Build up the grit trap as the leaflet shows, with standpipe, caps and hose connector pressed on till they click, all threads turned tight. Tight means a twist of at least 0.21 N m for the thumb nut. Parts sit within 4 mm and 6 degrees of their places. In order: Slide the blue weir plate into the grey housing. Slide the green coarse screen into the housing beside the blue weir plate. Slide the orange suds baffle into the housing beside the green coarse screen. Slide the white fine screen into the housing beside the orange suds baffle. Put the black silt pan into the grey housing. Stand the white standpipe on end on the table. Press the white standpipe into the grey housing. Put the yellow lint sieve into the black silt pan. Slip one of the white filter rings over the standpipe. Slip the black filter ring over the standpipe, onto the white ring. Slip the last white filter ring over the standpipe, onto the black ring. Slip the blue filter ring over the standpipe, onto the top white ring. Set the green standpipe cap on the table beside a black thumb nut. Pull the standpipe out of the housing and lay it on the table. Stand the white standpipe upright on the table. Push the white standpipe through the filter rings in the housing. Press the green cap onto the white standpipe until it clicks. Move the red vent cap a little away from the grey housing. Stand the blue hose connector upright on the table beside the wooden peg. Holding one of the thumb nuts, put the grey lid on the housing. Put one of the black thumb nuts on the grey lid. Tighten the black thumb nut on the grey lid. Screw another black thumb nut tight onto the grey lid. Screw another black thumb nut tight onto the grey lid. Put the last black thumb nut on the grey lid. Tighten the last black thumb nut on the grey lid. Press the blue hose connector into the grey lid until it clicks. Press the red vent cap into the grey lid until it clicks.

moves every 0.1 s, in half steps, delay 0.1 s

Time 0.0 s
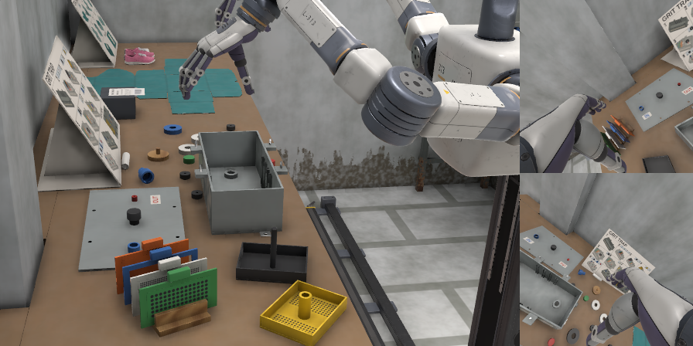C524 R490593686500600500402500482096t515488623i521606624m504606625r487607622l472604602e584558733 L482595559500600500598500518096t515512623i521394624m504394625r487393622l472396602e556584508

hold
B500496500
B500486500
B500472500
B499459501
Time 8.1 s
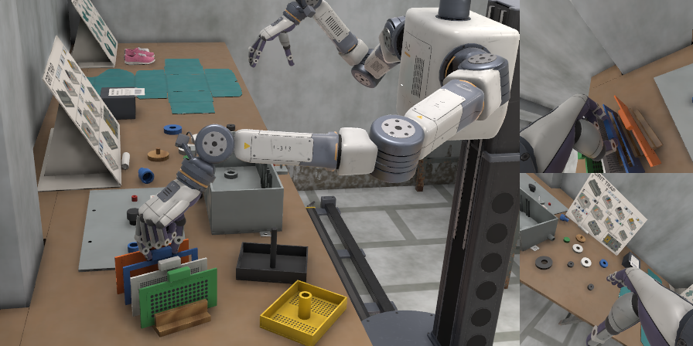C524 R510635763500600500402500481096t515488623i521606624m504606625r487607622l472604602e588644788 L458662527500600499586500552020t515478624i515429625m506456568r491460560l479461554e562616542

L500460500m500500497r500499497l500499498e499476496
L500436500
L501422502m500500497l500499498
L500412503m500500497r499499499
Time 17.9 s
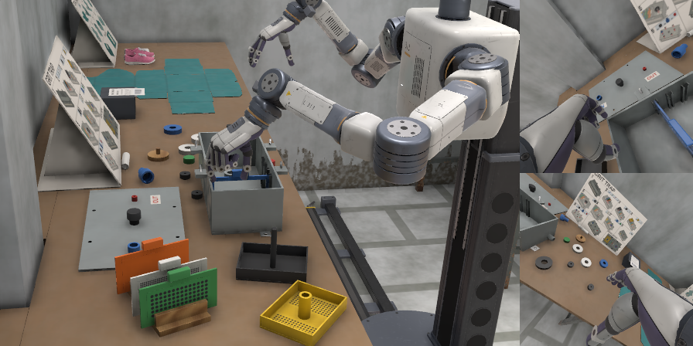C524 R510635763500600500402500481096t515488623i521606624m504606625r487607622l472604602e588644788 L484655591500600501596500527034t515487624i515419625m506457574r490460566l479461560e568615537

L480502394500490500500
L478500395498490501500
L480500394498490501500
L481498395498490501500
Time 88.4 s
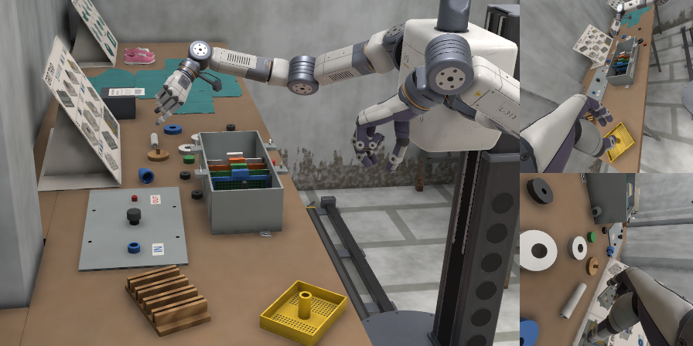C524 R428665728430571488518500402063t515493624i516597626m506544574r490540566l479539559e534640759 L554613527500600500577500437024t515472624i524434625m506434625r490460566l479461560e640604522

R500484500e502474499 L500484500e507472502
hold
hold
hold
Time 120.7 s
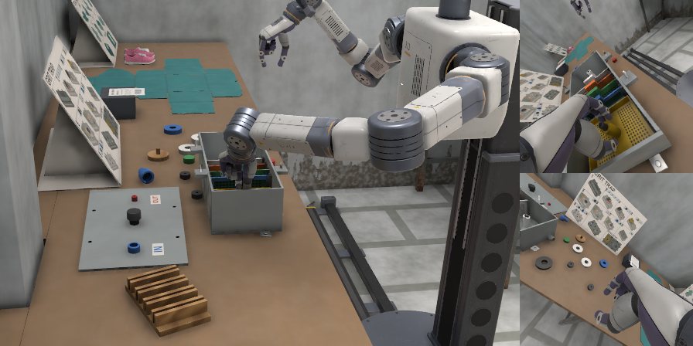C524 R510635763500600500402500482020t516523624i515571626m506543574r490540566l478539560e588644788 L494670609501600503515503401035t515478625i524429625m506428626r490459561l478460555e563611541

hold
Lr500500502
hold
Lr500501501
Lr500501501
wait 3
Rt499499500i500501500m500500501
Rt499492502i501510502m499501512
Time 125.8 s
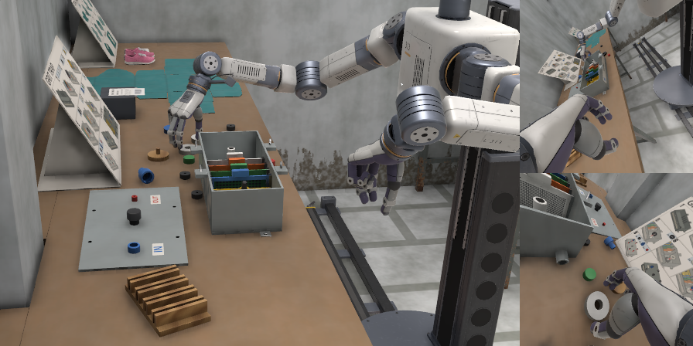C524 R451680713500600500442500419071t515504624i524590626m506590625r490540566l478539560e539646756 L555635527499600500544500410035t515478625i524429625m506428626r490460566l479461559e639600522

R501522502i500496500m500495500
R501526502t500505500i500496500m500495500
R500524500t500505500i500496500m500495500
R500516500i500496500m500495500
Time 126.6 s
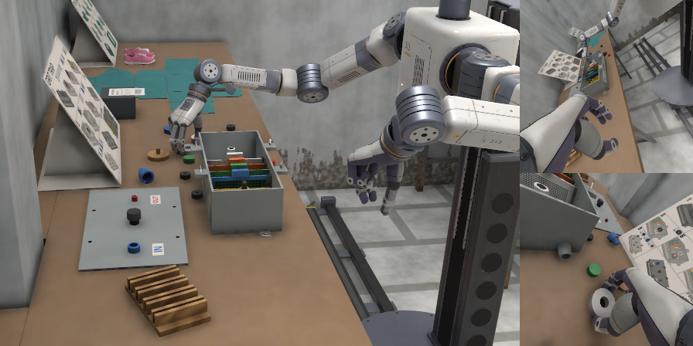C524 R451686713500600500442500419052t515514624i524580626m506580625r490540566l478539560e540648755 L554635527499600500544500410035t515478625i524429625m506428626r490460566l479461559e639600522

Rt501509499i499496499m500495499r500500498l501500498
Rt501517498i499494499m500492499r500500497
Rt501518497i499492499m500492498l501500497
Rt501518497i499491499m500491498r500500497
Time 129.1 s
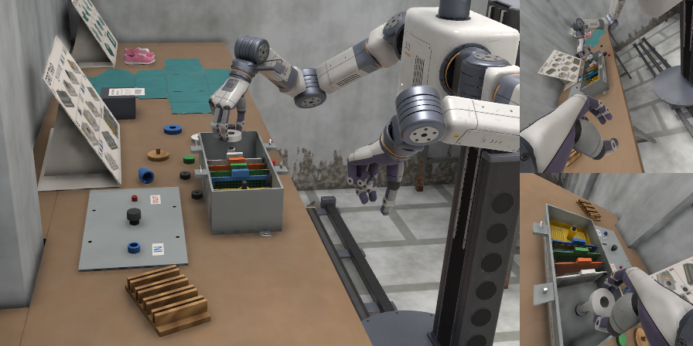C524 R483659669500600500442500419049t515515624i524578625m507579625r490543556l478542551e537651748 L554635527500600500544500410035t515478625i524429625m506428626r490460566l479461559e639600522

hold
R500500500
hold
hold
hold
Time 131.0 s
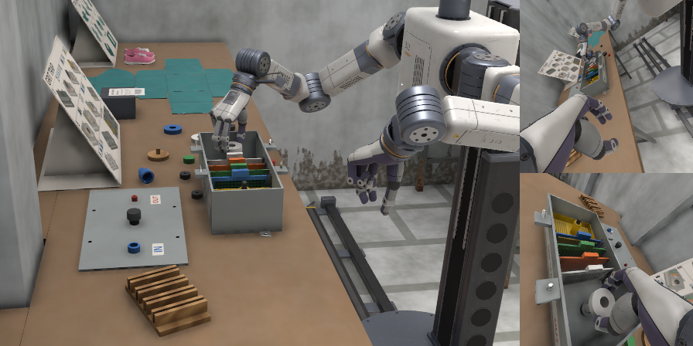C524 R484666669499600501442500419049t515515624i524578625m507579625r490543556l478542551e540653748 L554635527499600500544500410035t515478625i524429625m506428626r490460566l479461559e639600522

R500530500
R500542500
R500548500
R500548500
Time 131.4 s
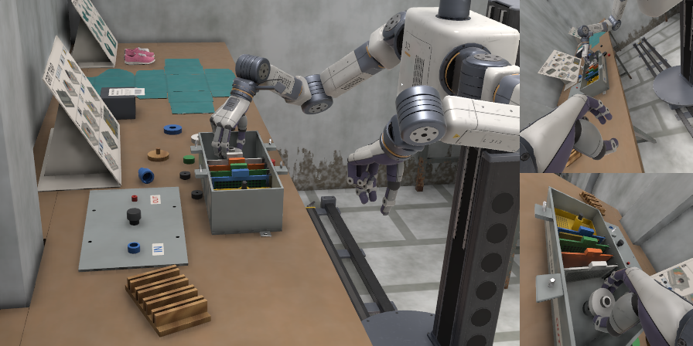C524 R484671669499600501442500419049t515515624i524578625m507579625r490543556l478542551e542655749 L554635527499600500544500410035t515478625i524429625m506428626r490460566l479461559e639600522

R500542500
R500530500
R500518500
R500508500
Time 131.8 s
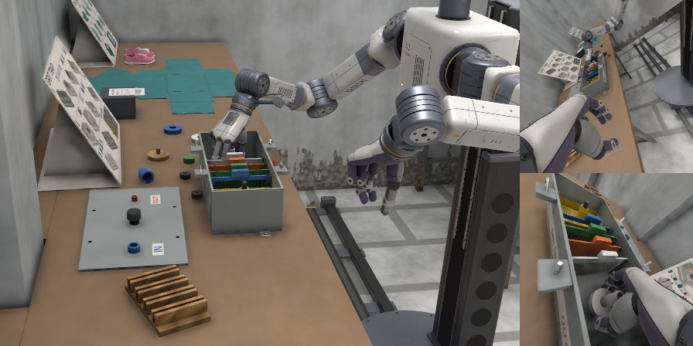C524 R484680669499600501442500419049t515515624i524578625m507579625r490543556l478542551e546658749 L554635527499600500544500410035t515478625i524429625m506428626r490460566l479461559e639600522

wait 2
Rt501514498i499493499m500493498
Rt500505500i500498500m500498500
Rt500499500i500501500m500501500
Rt500497500i500503500m500503500
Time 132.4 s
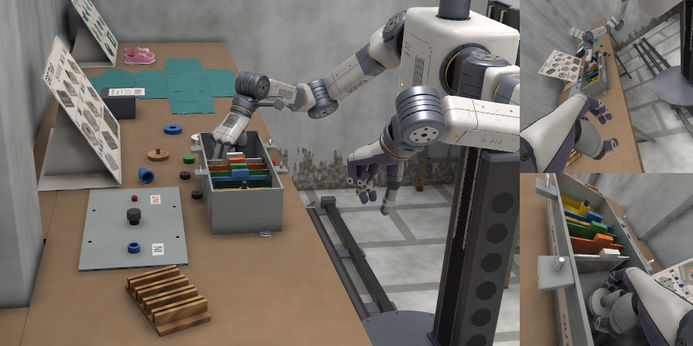C524 R484681669499600501442500419049t515515624i524579625m507579625r490543556l478542551e546659749 L554635527499600500544500410035t515478625i524429625m506428626r490460566l479461559e639600522

Rt500495500i500505500m500505500
Rt500492500i500509500m500508500r500498504l500498504
Rt500494500i499506500m500506500r500499504l500499503
Rt500497500m500503500r500498507l501498506
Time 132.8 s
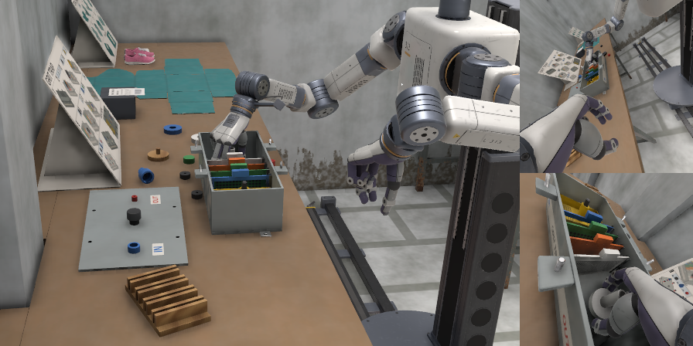C524 R484681669499600501442500419066t515507624i524587626m507587625r490541559l478540553e546659749 L554635527499600500544500410035t515478625i524429625m506428626r490460566l479461559e639600522

hold
Rr500500504l500500503
Rr500500502l500500502
Rr500500502l500500502
hold
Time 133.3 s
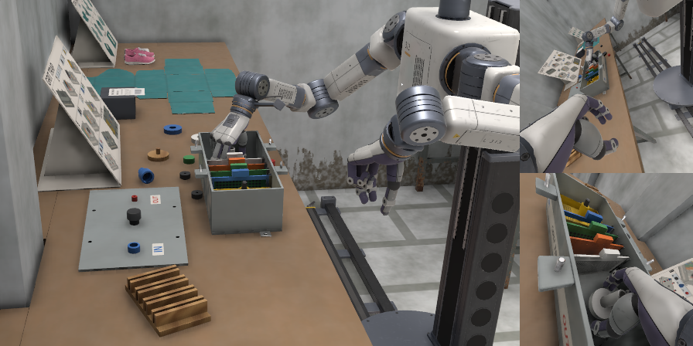C524 R484681669499600501442500419067t515506624i524587625m507588625r490541565l478539558e546659749 L554635527499600500544500410035t515478625i524429625m506428626r490460566l479461559e639600522

Rr500500501
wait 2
R500480500t500498500i500502500m500502500
R500458500
R500438500t500498500i500502500
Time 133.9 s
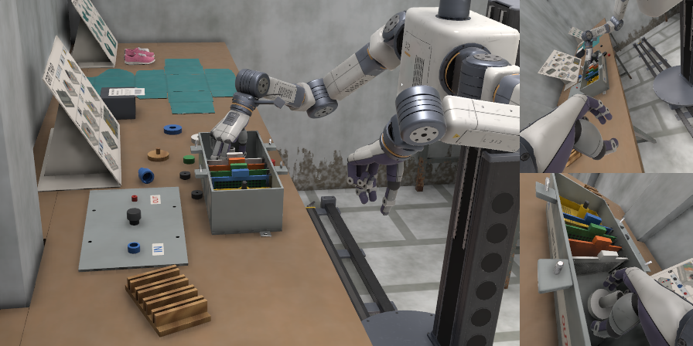C524 R484677669499600500442500419069t515505624i524589625m507589625r490541566l478539559e544657749 L554635527500600500544500410035t515478625i524429625m506428626r490460566l479461559e639600522

R500426503
R502416511
R508416525
R514428546
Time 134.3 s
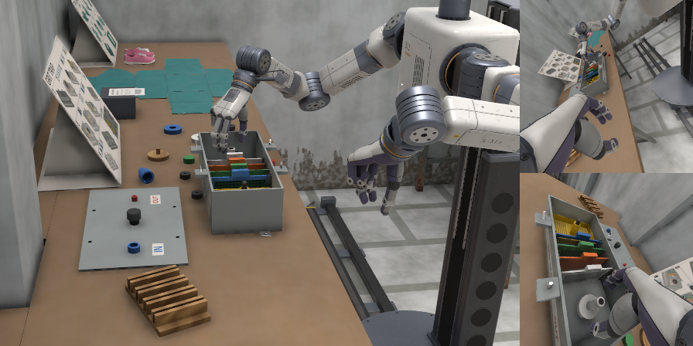C524 R484662670499600501442500419070t515504624i524590625m507589625r490541566l478539559e540653749 L554635527500600500544500410035t515478625i524429625m506428626r490460566l479461559e639600522

R518440567
R522460581
R527482590
R526510591
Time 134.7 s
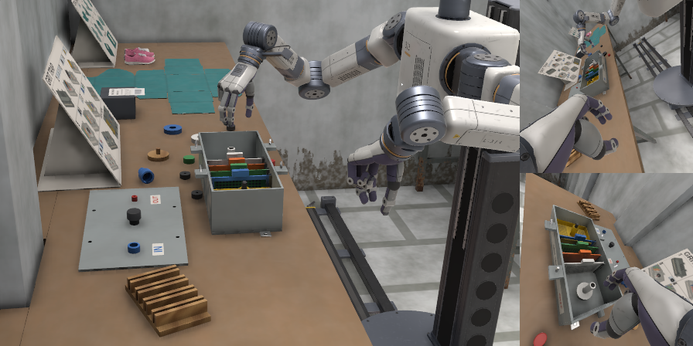C524 R489651685499600500442500419071t515504624i524590625m507589625r490541566l478539559e541647759 L554635527499600500544500410035t515478625i524429625m506428626r490460566l479461559e639600522

R525534587499500498500
R521552577e576502561
R518562564e572504546
R514566546
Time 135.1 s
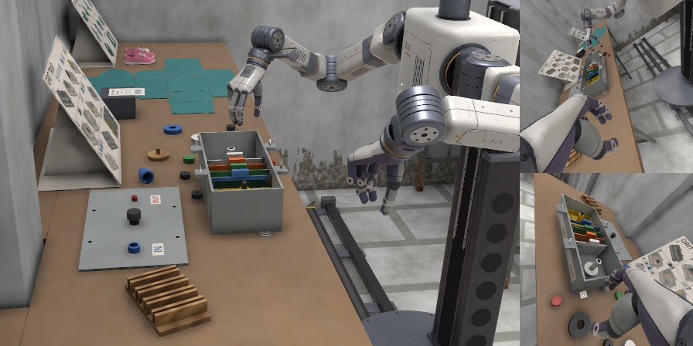C524 R494659703499600500442499419071t515504624i524590625m507589625r490541566l478539559e556646774 L555635527499600500544500410035t515478625i524429625m506428626r490460566l479461559e639600522

R509568532
R503566516
R501560507
R501550502
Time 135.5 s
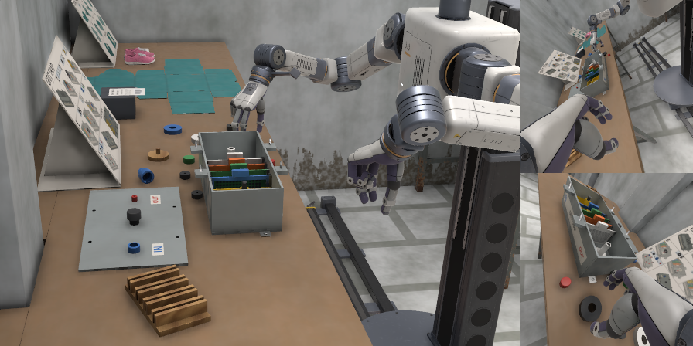C524 R495674709500600500442500419071t515504624i524590625m507589625r490541566l478539559e569648779 L554635527499600500544500410035t515478625i524429625m506428626r490460566l479461559e639600522

R500538500
R502522499
hold
hold
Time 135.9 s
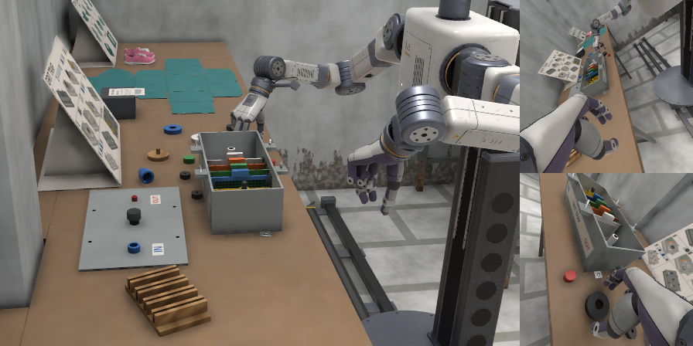C524 R496680709500600500442500419071t515504624i524590625m507589625r490541566l478539559e570650779 L554635527499600500544500410035t515478625i524429625m506428626r490460566l479461559e639600522

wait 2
R498512501t500505500i500495500m500495500
R498524501
R500528500t500505500m500495500
R500524500t500505500i500495500m500495500
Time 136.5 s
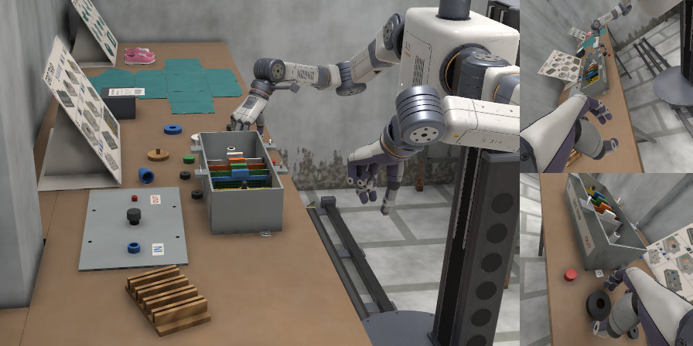C524 R495683709500600500442500419062t515508624i524585625m507585625r490541566l478539559e571651778 L554635527499600500544500410035t515478625i524429625m506428626r490460566l479461559e639600522

R500514500t500505500i500495500m500495500
Ri500495500m500495500
R500500500t500504500i500495500m500495500
Rt500504500i500495500m500495500
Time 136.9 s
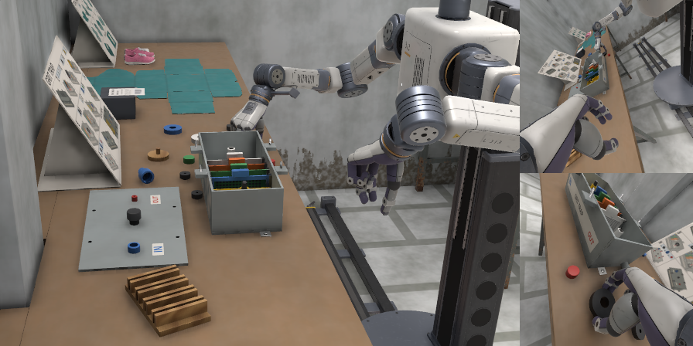C524 R495685709500600500442500419051t515513624i524579626m507579625r490541566l478539559e572651778 L554635527499600500544500410035t515478625i524429625m506428626r490460566l479461559e639600522

Rt500499500i500495500m500501500
Rt500504500i500499500m500498500
Rt501511499i500497499m499495499r500500498l501500499
Rt501519498i499494499m499492498r500500497l501500497
Ri499492499m500492498
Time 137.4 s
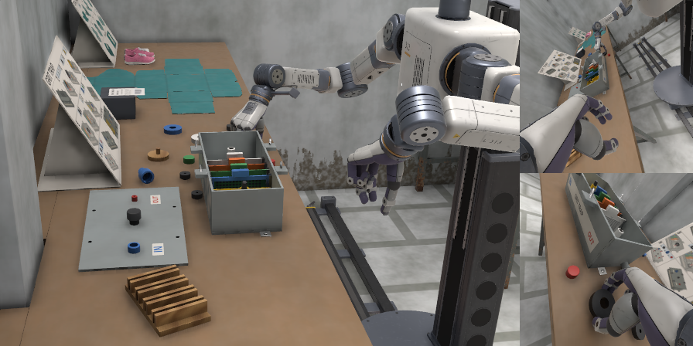C524 R495685709500600500442500419050t515513624i524578625m506578625r490541565l479539559e572651778 L554635527499600500544500410035t515478625i524429625m506428626r490460566l479461559e639600522

Rt501519497i499491499m500490498r500500497
Rt501518497i499490499r500500497l500500498
Rl500500498
R500496500r500500497l500501498
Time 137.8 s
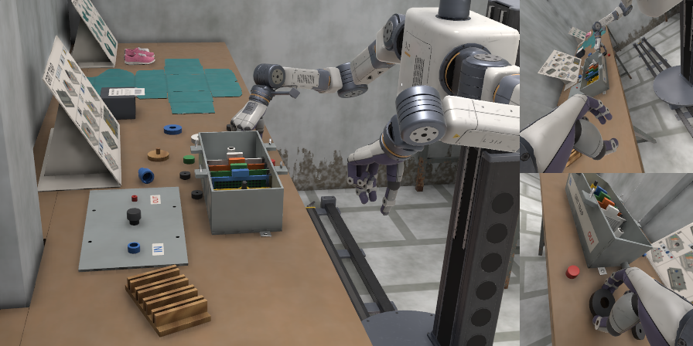C524 R495685709500600500442500419048t515514624i524577625m506578625r490540561l479540555e572651778 L554635527499600500544500410035t515478625i524429625m506428626r490460566l479461559e639600522

R500478500
R500456500r500501497l500501498
R500434500
R500418500
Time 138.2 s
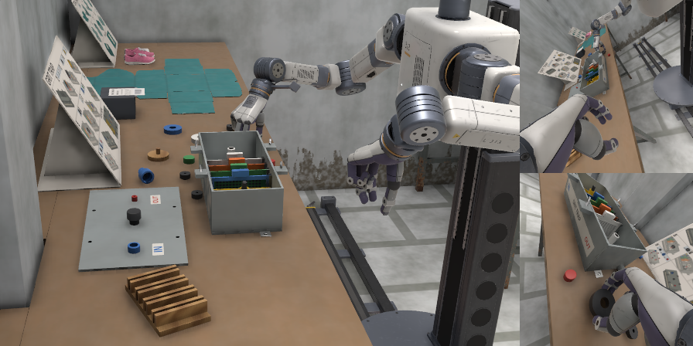C524 R495677709499600500442499419048t515514624i524577626m506578625r490541558l478541553e569648779 L554635527500600500544500410035t515478625i524429625m506428626r490460566l479461559e639600522

R499412496r499501499l500501498
R495412485
R490416464
R484428442t500518497r500501499e426502451
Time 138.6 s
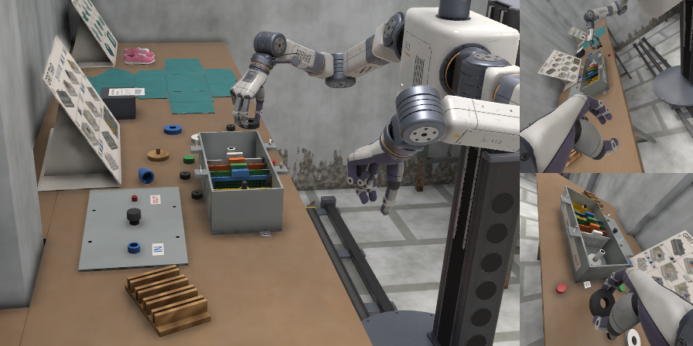C524 R494658705499600500442500419048t515514624i524577626m506578625r490542557l478542551e560644778 L555635527500600500544500410035t515478625i524429625m506428626r490460566l479461559e639600522

R477446422
R473466407
R472496403
R473520404
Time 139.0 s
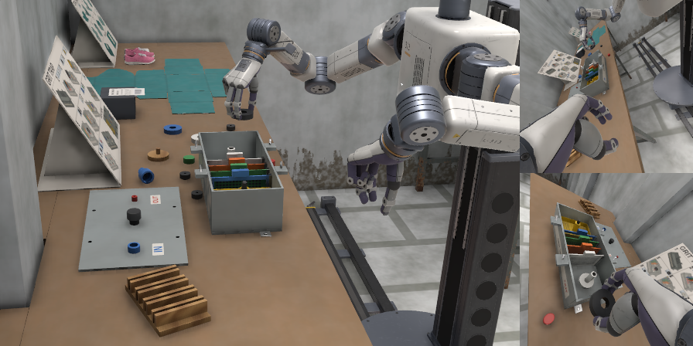C524 R489651687500600500442500419048t514514624i524577626m506578625r490543556l478542551e543646762 L554635527500600500543500410035t515478625i524429625m506428626r490460566l479461559e639600522

R475540413
R479548423
R484542445
R493532467
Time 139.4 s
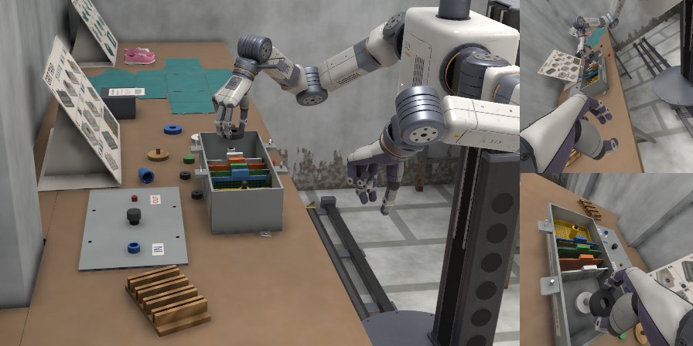C524 R484659671500600500442500419048t514514624i524577626m506578625r490543556l478542551e538650750 L554635527500600500544500410035t515478625i524429625m506428626r490460566l479461559e639600522

R497518487
hold
R500500500
hold
hold
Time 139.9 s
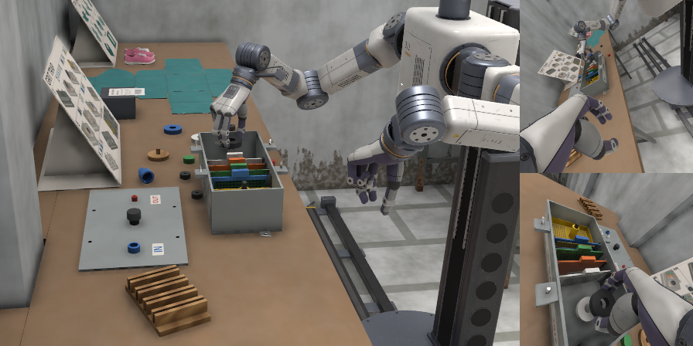C524 R484662669500600500442500419048t514514624i524577626m506578625r490543556l478542551e538652748 L554635527500600500544500410035t515478625i524429625m506428626r490460566l479461559e639600522

R500502500
R500506500499500498500
R500508500
R500508500
R500508500
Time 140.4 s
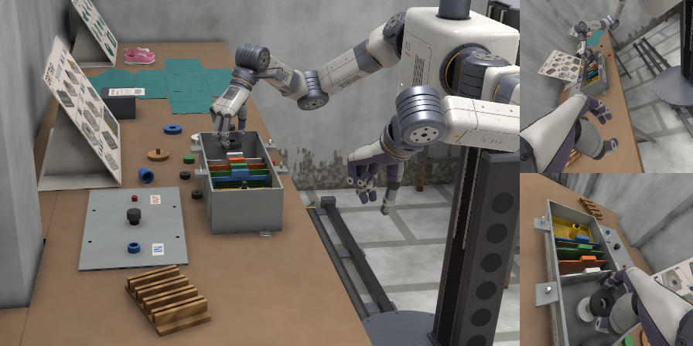C524 R484663669500600499442500419048t514514624i524577626m506578625r490543556l478542551e539652749 L554635527500600500544500410035t515478625i524429625m506428626r490460566l479461559e639600522

R500510500t502518497
R498510501
R498510501
R500506500
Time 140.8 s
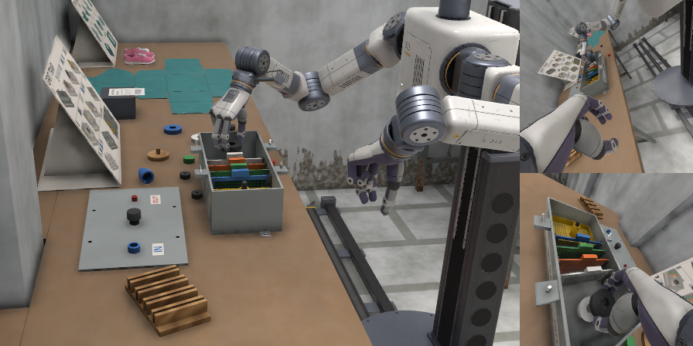C524 R484665669500600499442500419048t515514624i524577626m506578625r490543556l478542551e540653749 L554635527499600500544500410035t515478625i524429625m506428626r490460566l479461559e639600522

hold
hold
R500518500
R500536500
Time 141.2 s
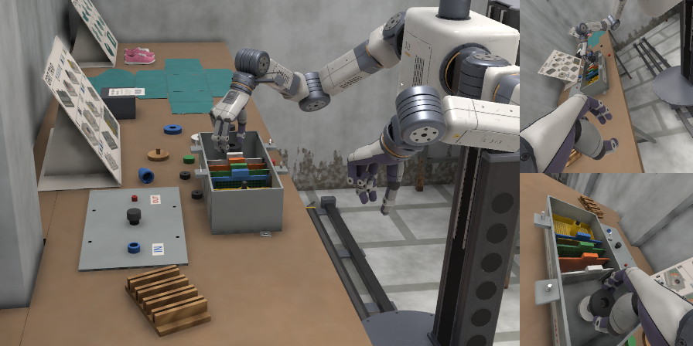C524 R484666669500600499442499419048t515514624i524577626m506578625r490543556l478542551e540653749 L554635527499600500544500410035t515478625i524429625m506428626r490460566l479461559e639600522

R500546500
R500548500
R500536500
R500524500
